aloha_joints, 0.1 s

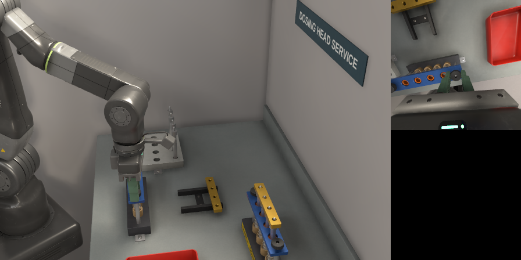R joints 55 14 99 0 67 167, 220 -339 122, 0 0 -100, -66 -75 0, 24. Torso joints 383. Camera -255 -1082 809, 58 64 -51, 73 -68 -2
[0.956, 0.247, 1.723, 0.004, 1.172, 2.910, 0.22, 0.383]

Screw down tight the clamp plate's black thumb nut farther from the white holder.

[0.957, 0.248, 1.721, 0.004, 1.174, 2.910, 0.32, 0.383]
